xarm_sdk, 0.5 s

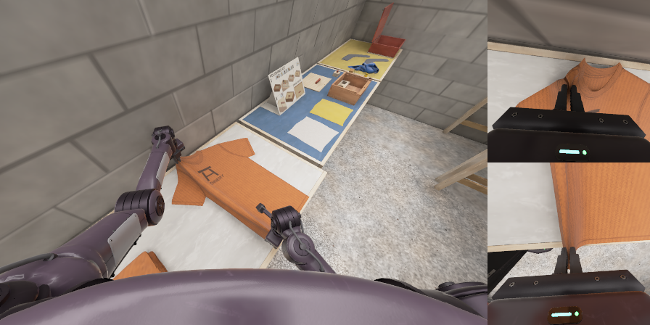R 292 -125 109, 3 -3 -100, 79 -62 4, 4. L 665 352 108, 11 8 -99, 79 -62 4, 6. Base. Head 0 52. Camera 131 1 784, 61 0 -79, 0 -100 0
right.set_servo_cartesian([291.8, -124.7, 109.0, 177.5, 0.3, 52.0])
right.set_gripper_position(32)
left.set_servo_cartesian([665.4, 351.8, 108.5, 177.6, -7.7, 52.3])
left.set_gripper_position(47)
base.move(0.0, 0.0, 0.0)
head.move(0.0, 52.1)

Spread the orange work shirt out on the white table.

right.set_servo_cartesian([338.3, -151.9, 146.0, 172.3, 0.3, 57.0])
right.set_gripper_position(0)
left.set_servo_cartesian([668.8, 356.1, 144.6, 172.4, -7.0, 58.0])
left.set_gripper_position(45)
base.move(0.0, -0.1, 0.0)
head.move(-0.1, 52.1)
